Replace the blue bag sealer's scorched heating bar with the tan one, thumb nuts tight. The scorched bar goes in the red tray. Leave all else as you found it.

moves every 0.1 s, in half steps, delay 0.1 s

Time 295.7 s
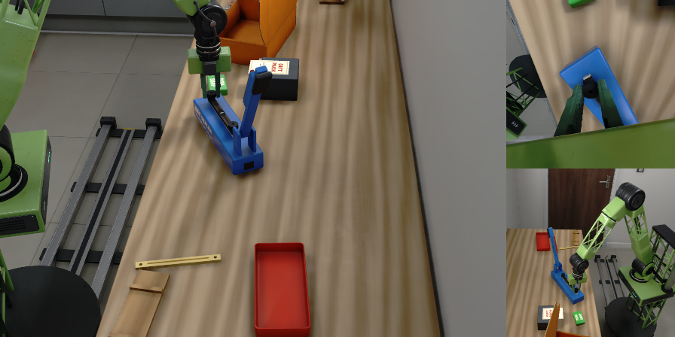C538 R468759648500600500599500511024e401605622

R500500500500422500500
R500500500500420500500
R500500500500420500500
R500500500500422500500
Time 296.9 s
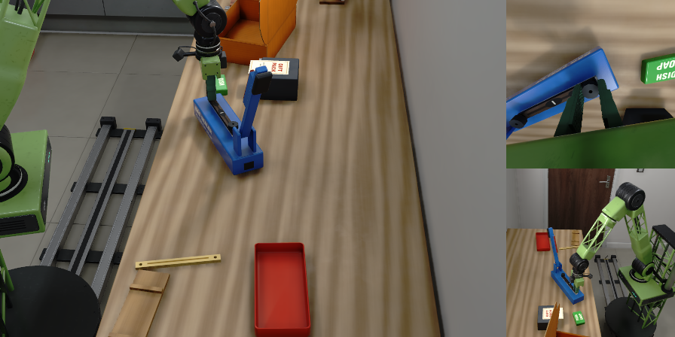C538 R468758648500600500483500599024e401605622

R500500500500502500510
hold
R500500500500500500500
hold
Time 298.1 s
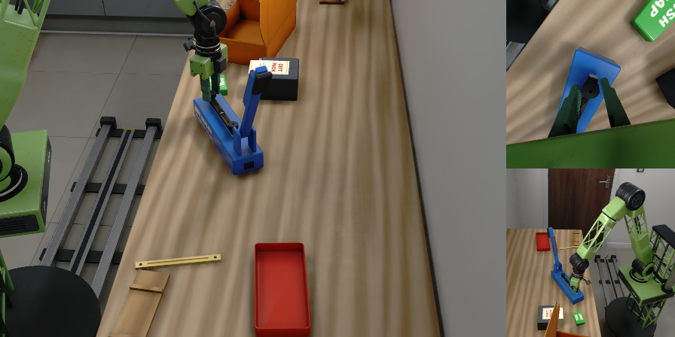C538 R468758648500600500557500582034e401605622

R500500500500578500500
R500500500500578500500
R500500500500580500500
R500500500500580500500
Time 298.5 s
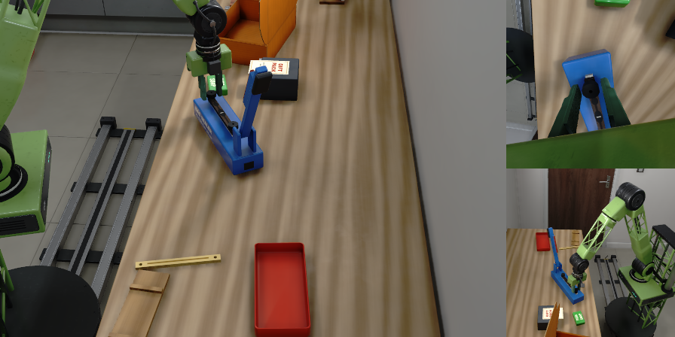C538 R468758648500600500594500535034e401605622

R500500500500578500500
R500500500500578500500
R500500500500578500500
R500500500500580500500
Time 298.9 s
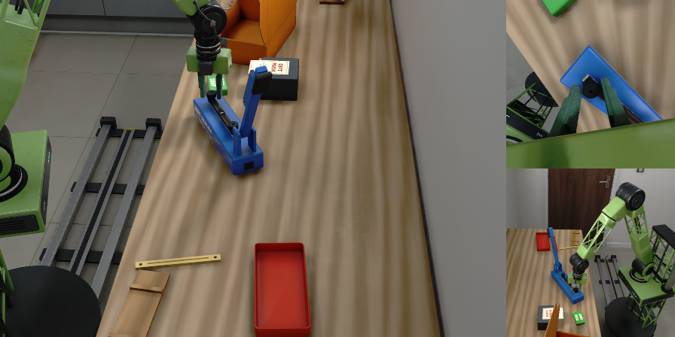C538 R468758648500600500597500476034e401605622

R500500500500580500500
R500500500500580500500
R500500500500580500500
R500500500500582500500
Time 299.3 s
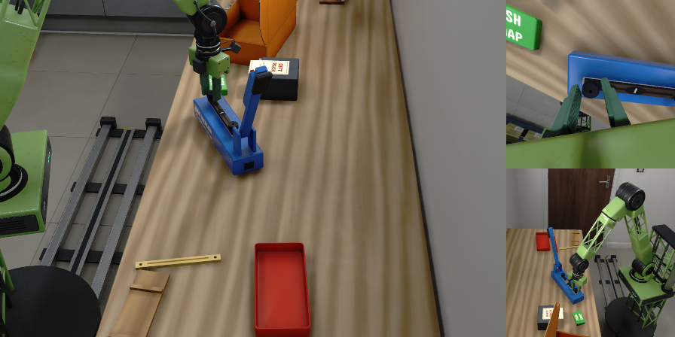C538 R468758648500600499566500425034e401605622

R500500500500584500500
R500500500500582500500
R500500500502582499500
R500500500502582499500
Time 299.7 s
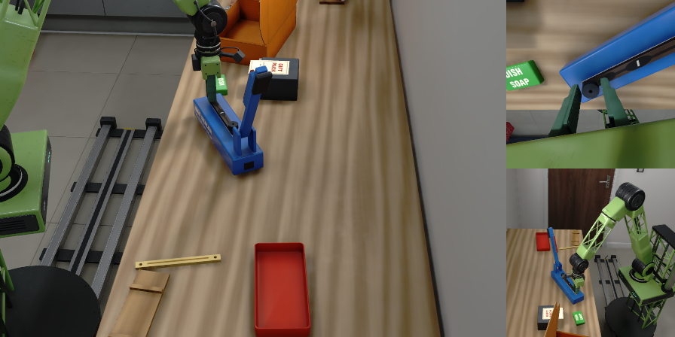C538 R468758648500600500509500400034e401605622

R500500500500580500500
R500500500500580500500
R500500500500580500500
R500500500500578500500
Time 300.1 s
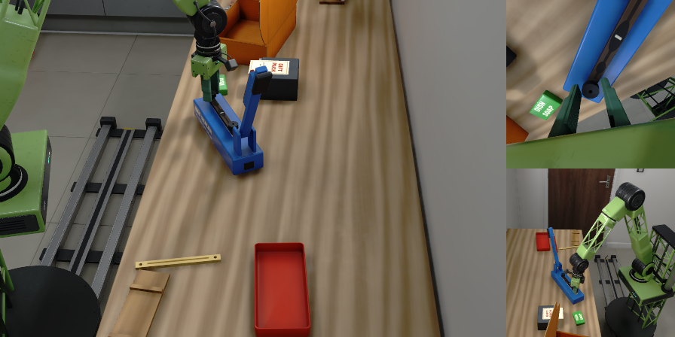C538 R468759648500600500456500410034e401605622

R501502502500578500500
R498500501500578500500
R500500500500578500500
R500500500500580500500
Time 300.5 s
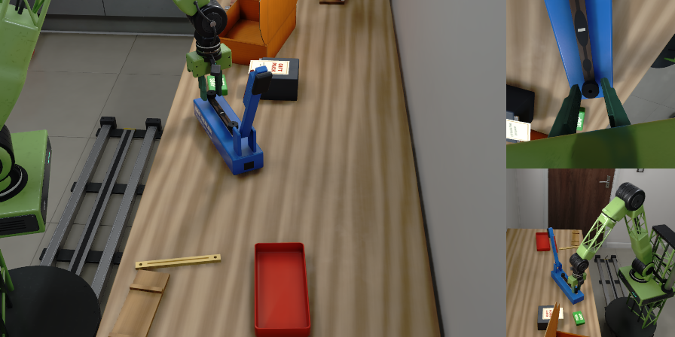C538 R468759648500600500410500457034e401605622

R500500500500580500500
R500500500500578500500
R500500500500578500500
R500500500500580500500
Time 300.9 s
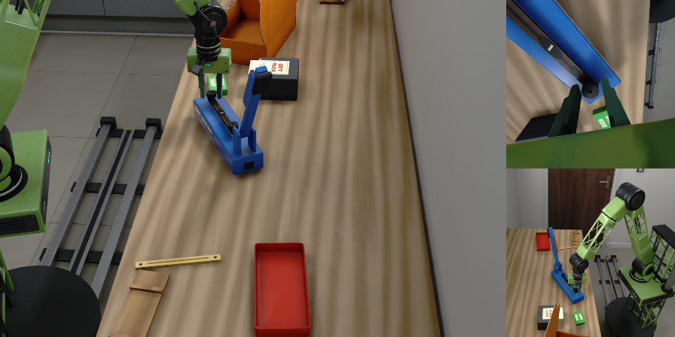C538 R468759648500600500401500516034e401605622

R500500500500580500500
R500500500500578500500
R500500500500578500500
R500500500500568500500
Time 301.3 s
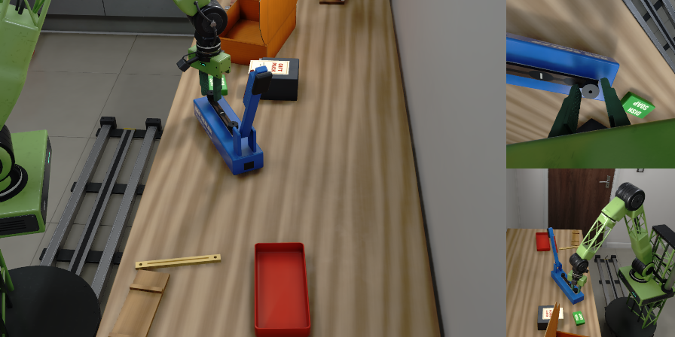C538 R468759648500600500428500569034e401605622

R500500500500538500500
R500500500500512500500
hold
R500500500500500500481
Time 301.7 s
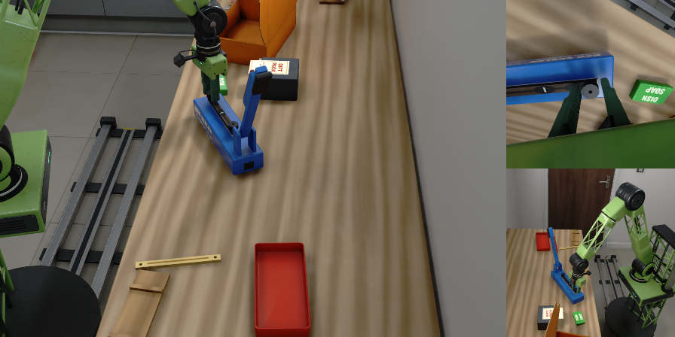C538 R468759648500600500447500585034e401605622

hold
hold
hold
hold
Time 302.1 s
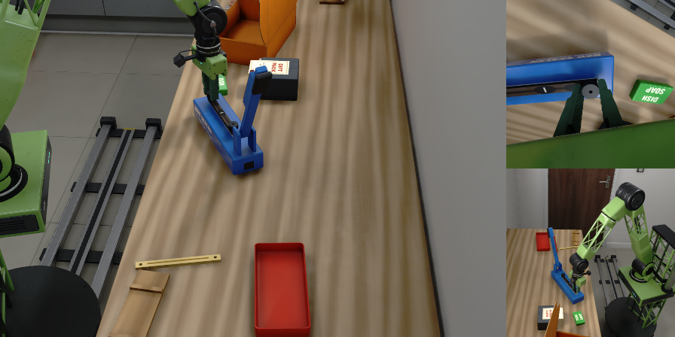C538 R468759648500600500447500585025e401605622

hold
R500500500500490500500
R500500500500460500500
R500500500500432500500
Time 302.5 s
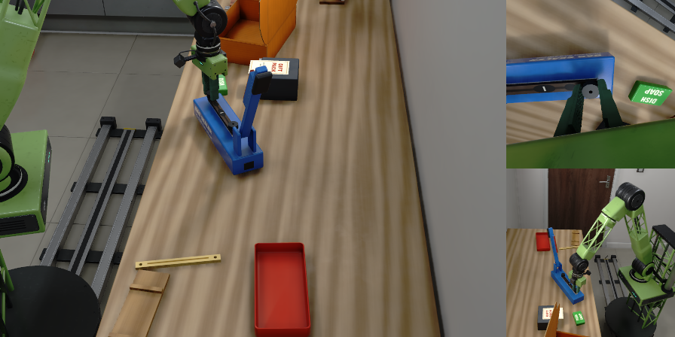C538 R468759648500600500441500581025e401605622

R500500500500422500500
R500500500500422500500
R500500500500422500500
R500500500500420500500
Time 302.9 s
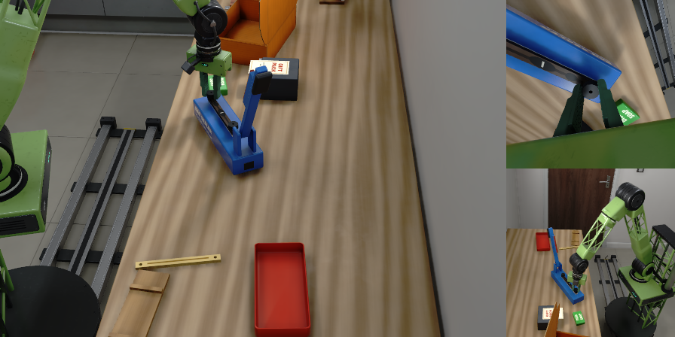C538 R468759648500600500406500535025e401605622

R500500500500420500500
R500500500500422500500
R500500500500422500500
R500500500500420500500
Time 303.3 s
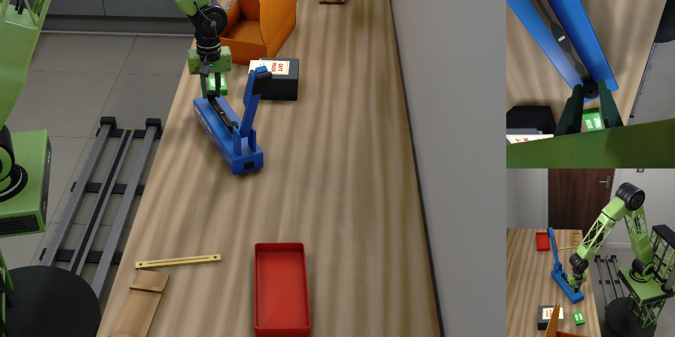C538 R468759648500600500401500483025e401605622

R500500500500420500500
R500500500500422500500
R498500501500422500500
R498500501500420500500
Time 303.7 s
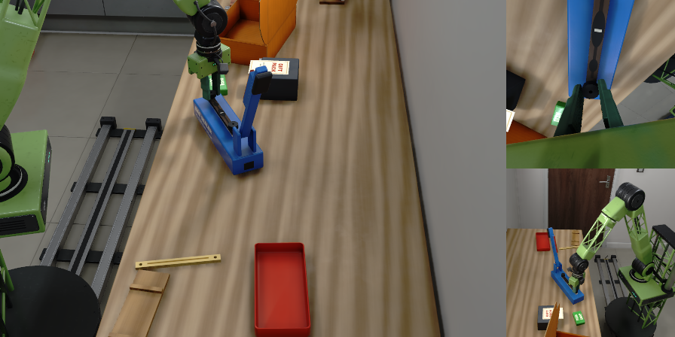C538 R468759648500600500434500425025e401605622

R500500500500420500500
R500500500500420500500
R500500500500420500500
R498500501501418502500
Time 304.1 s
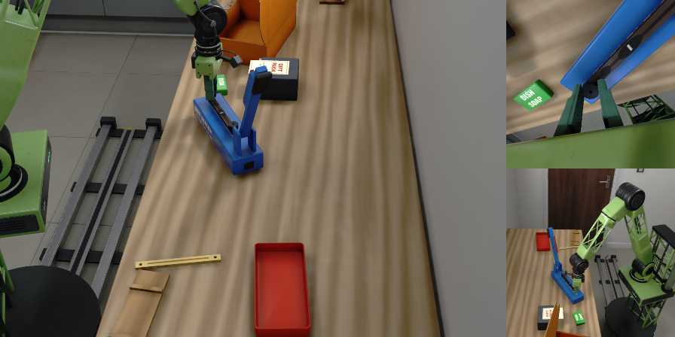C538 R468759648500600500489500401025e401605622

R498500501501418502500
R500500500500418500500
R499500498500418500500
R499500498501418502500
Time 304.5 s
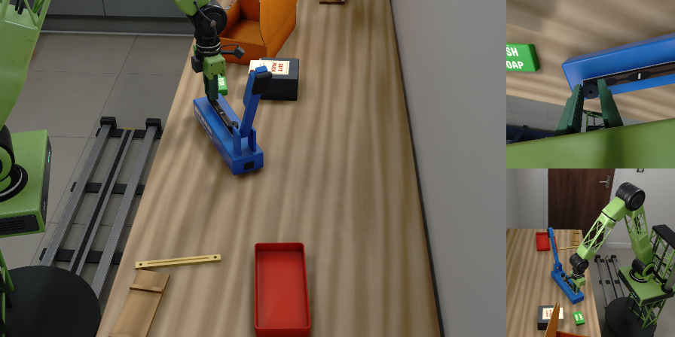C538 R468758648500600500542500409025e401605622

R500500500500418500500
R500500500500420500500
R500500500500420500500
R500500500500420500500
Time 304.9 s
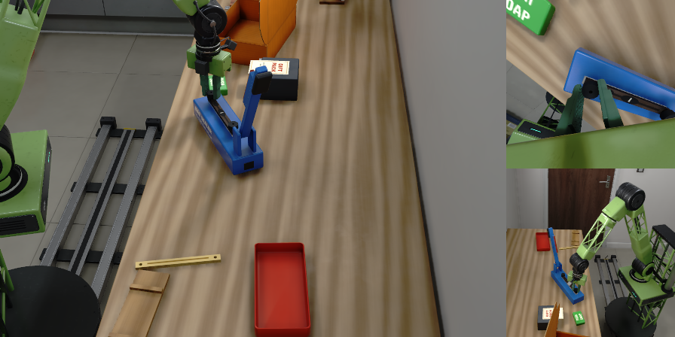C538 R468758648500600500590500457025e401605622

R500500500500420500500
R499500498500422500500
R499500498498422501500
R500500500498420501500
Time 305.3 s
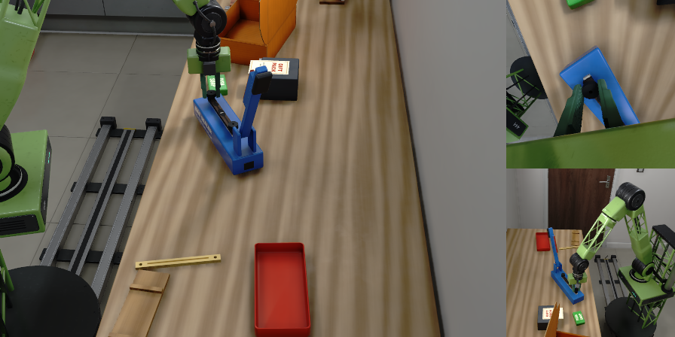C538 R468758648500600500599500516025e401605622

R500498500500420500500
R500498500500422500500
R500498500500422500500
R500498500500420500500
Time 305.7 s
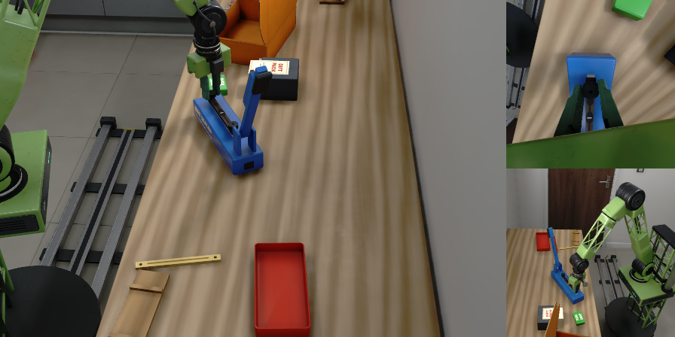C538 R468758648500600500572500569025e401605622

R502496499500420500500
R502496499500422500500
R500496500500422500500
R500494500500420500500
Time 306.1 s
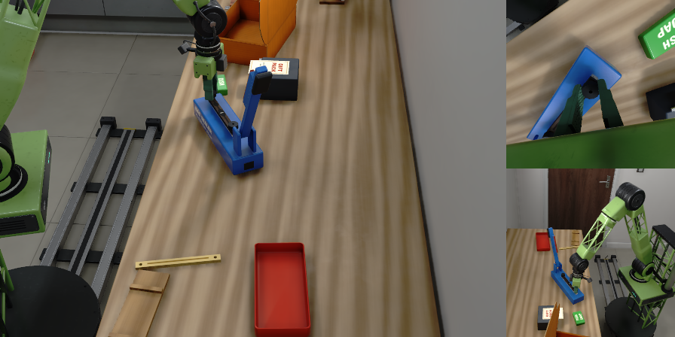C538 R468758648500600500520500598025e401605622

R500494500500436500500
R500494500499468498500
hold
hold
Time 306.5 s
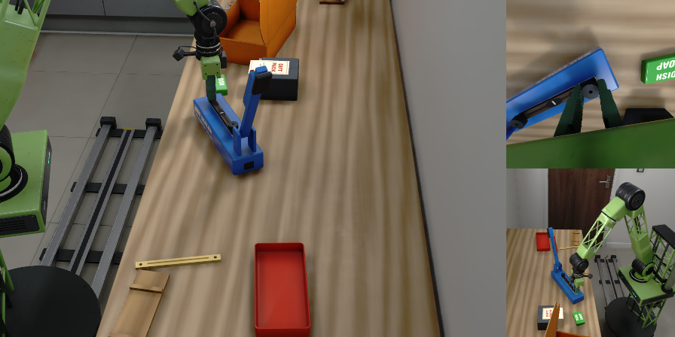C538 R468758648500600500483500599025e401605622

R500494500500500500510
hold
hold
hold
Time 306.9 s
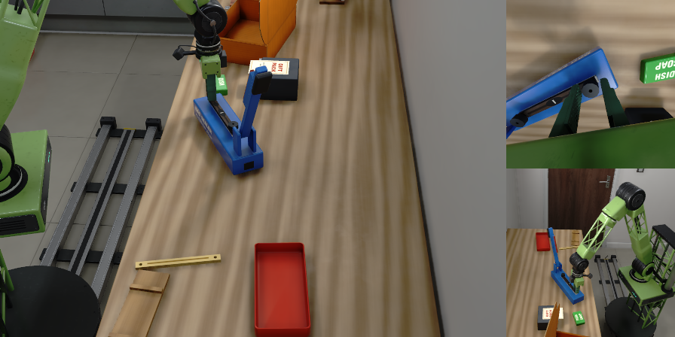C538 R468757648500600500483500599035e400605622

R500502500500504500500
R500502500500530500500
R500502500500562500500
R500500500500576500500
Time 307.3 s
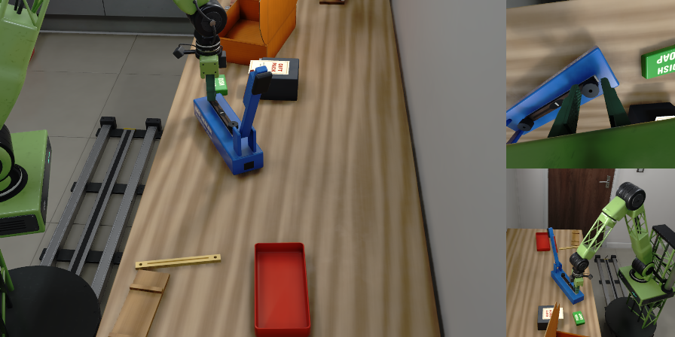C538 R468758648500600500499500600035e400605622

R500500500500578500500
R500500500500578500500
R500500500498580501500
R500500500500580500500
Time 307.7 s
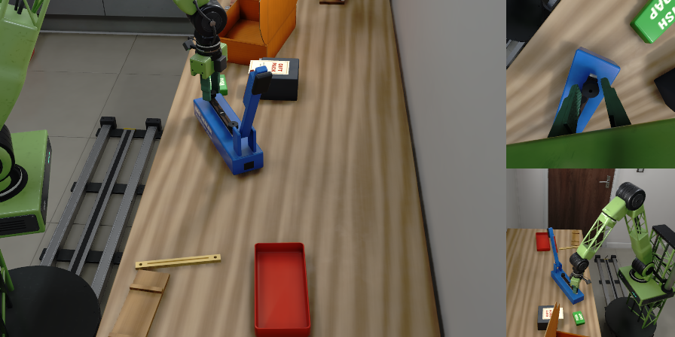C538 R468758648500600500556500583035e400605622

R500502500500578500500
R499500498500578500500
R500500500500580500500
R500500500500580500500
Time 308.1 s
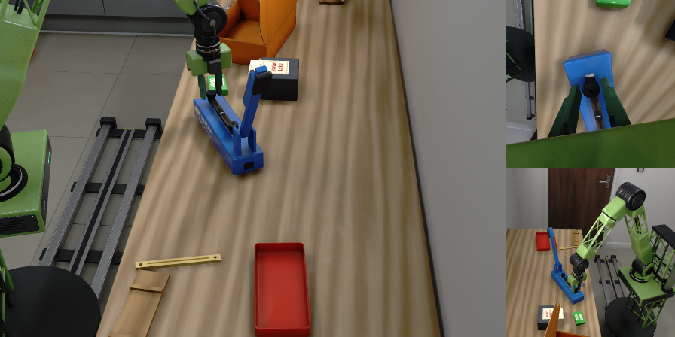C538 R468758648500600500593500537035e400605622

R500500500500578500500
R500500500500578500500
R500500500500578500500
R500500500500578500500
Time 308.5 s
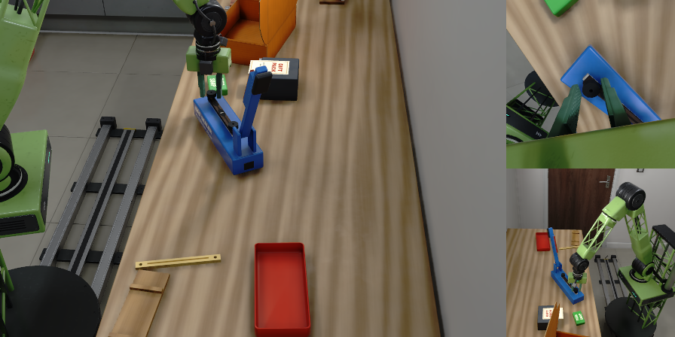C538 R468758648500600500597500478035e400605622

R500500500500580500500
R500500500500580500500
R500502500500582500500
R500500500500582500500
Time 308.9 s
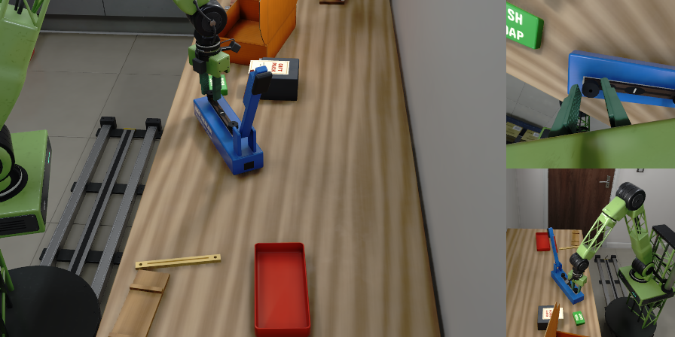C538 R468758648500600500567500426035e400605622

R500500500500582500500
R500500500500582500500
R500500500500582500500
R500500500500582500500
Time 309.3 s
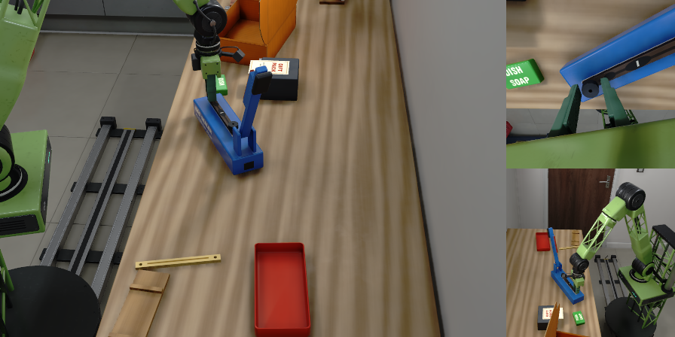C538 R468758648500600500511500401035e400605622

R500500500500582500500
R500502500500580500500
R500502500500578500500
R500500500500578500500
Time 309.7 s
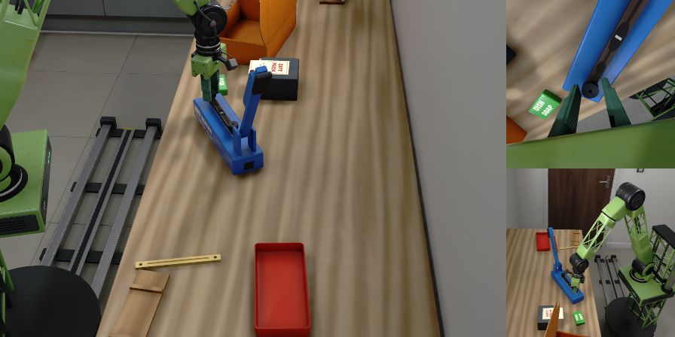C538 R468758648500600500451500413035e401605622

R500500500500578500500
R500500500502580499500
R500500500502580499500
R500500500500578500500
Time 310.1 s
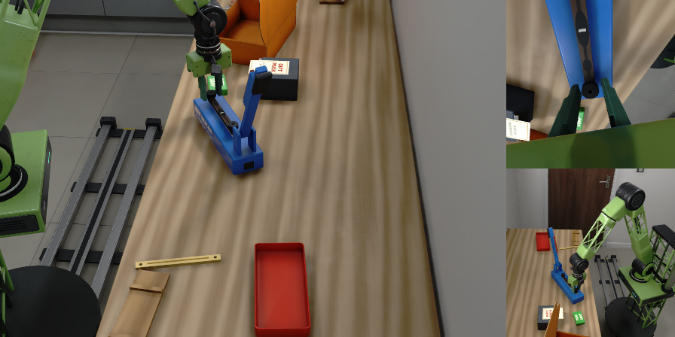C538 R468758648500600500410500456035e401605622

R500500500500578500500
R500500500500578500500
R500500500500578500500
R501502502500580500500
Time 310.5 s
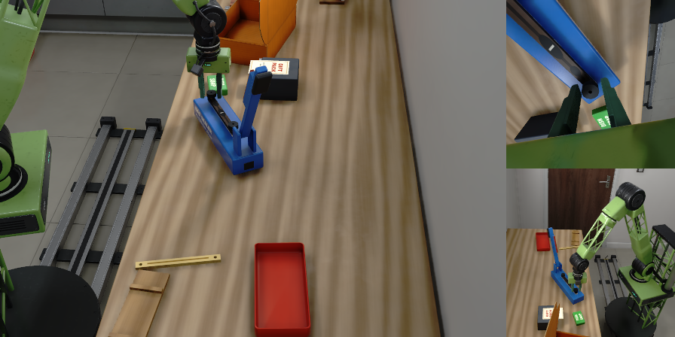C538 R468758648500600500401500514035e400605622

R500500500500580500500
R500500500500578500500
R500500500500578500500
R500500500500572500500
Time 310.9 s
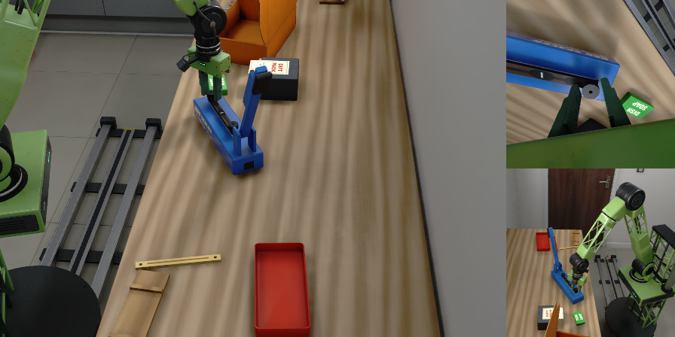C538 R468758648500600500426500568035e401605622

R500500500500542500500
R500500500500514500500
hold
R500500500500500500481
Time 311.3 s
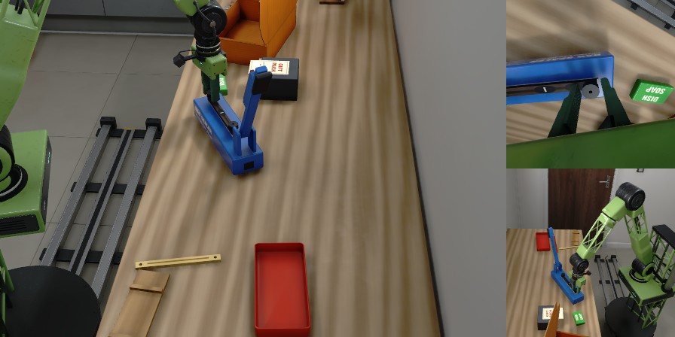C538 R468758648500600500447500585035e401605622

hold
hold
hold
hold
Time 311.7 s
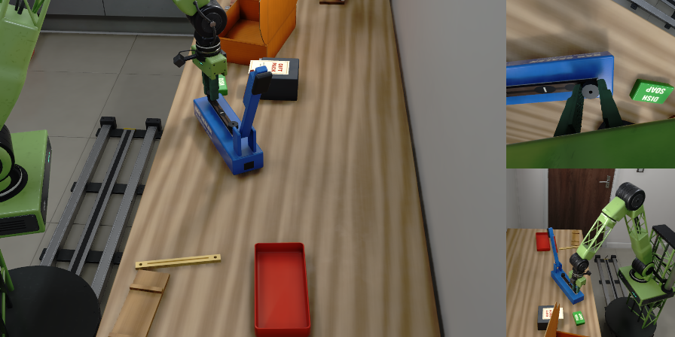C538 R468759648500600500447500585025e401605622

hold
R500500500500492500500
R500500500500462500500
R500500500500434500500
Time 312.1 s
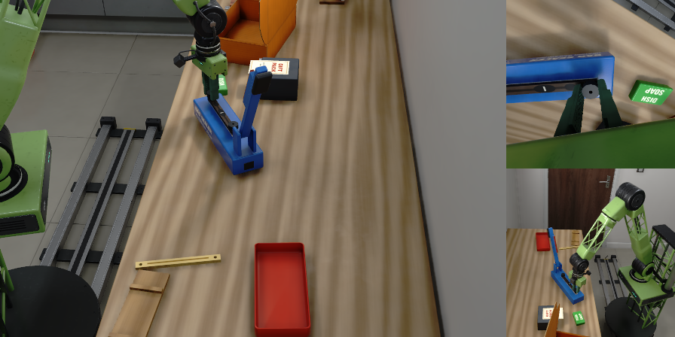C538 R468759648500600500442500581024e401605622

R500500500500422500500
R500500500500422500500
R500500500500422500500
R500500500500420500500
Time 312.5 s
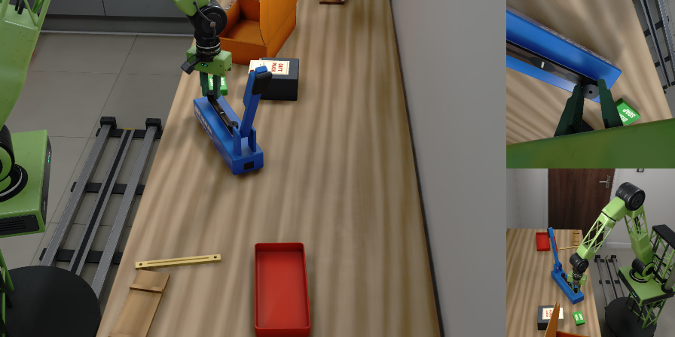C538 R468759648500600500407500536024e401605622

R500500500500420500500
R500500500500422500500
R500500500500422500500
R500500500500420500500
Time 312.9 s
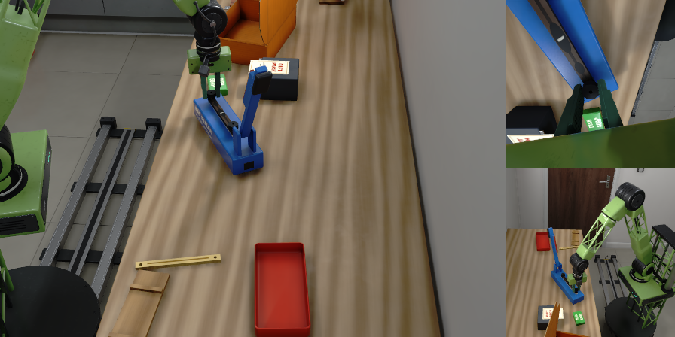C538 R468758648500600500403500477024e401605622

R498500501500420500500
R498500501500422500500
R500500500500422500500
R500500500500420500500
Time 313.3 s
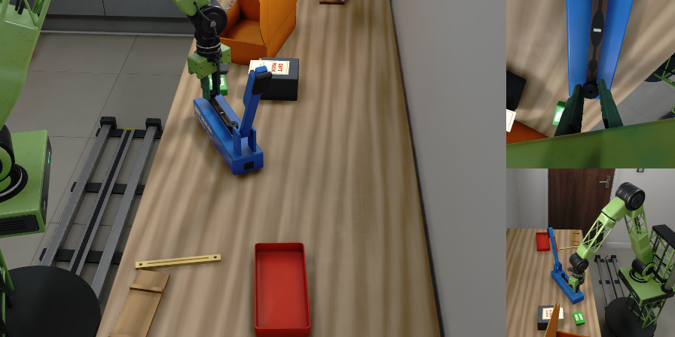C538 R468758648500600500433500426024e401605622

R500500500500420500500
R498500501500422500500
R498500501500420500500
R500500500500418500500
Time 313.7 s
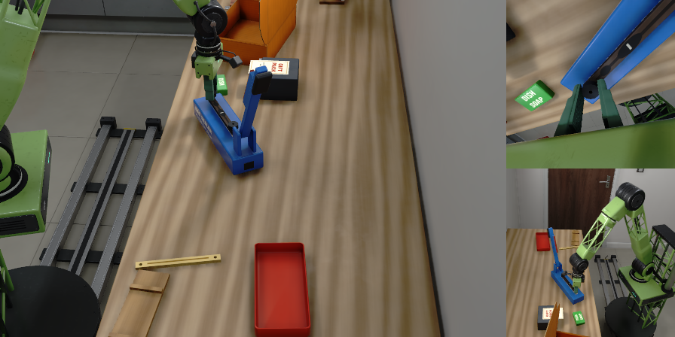C538 R468758648500600500487500401024e401605622

R499500498500418500500
R500500500500418500500
R500500500500416500500
R500500500500416500500
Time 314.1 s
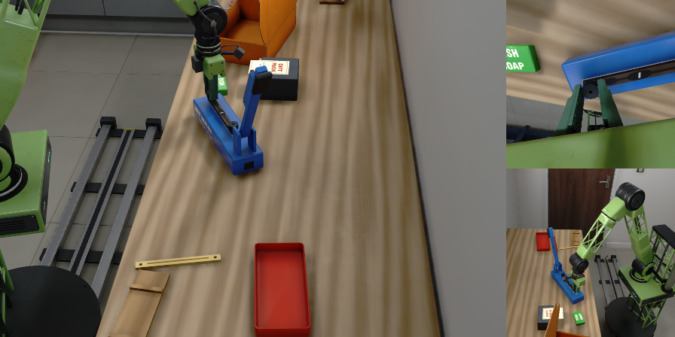C538 R468758648500600500548500412024e401605622

R500500500500418500500
R500500500500420500500
R500500500500422500500
R500500500500422500500
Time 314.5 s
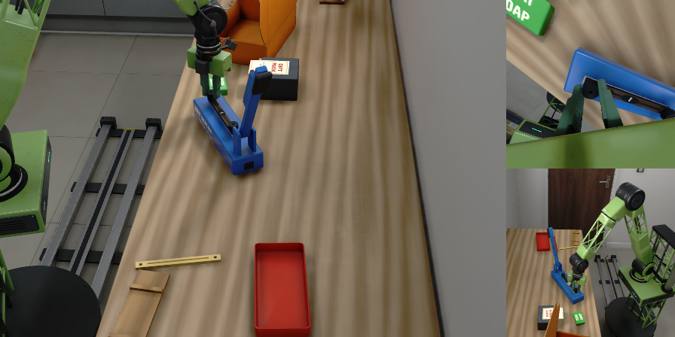C538 R468758648500600500590500456024e401605622

R500500500500420500500
R500500500500420500500
R500500500500422500500
R500500500500422500500
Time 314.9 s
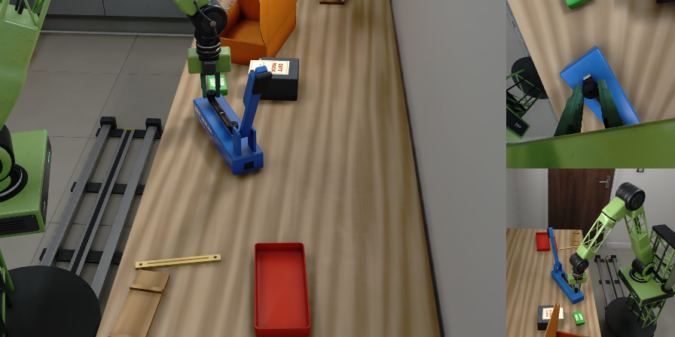C538 R468758648500600500599500515024e401605622

R500498500500420500500
R500498500500420500500
R500498500500422500500
R500498500500422500500
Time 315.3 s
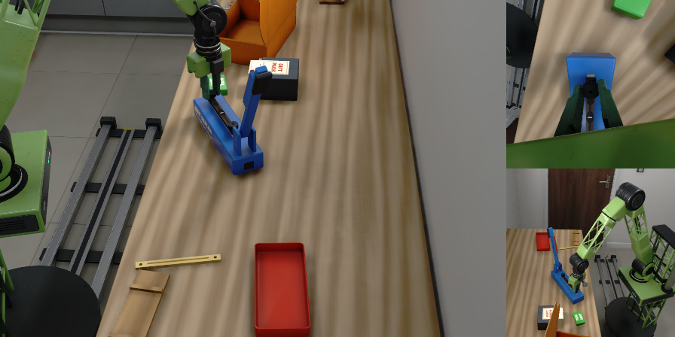C538 R468758648500600500573500568024e401605622

R500496500500420500500
R500496500500420500500
R500496500500422500500
R500494500500422500500
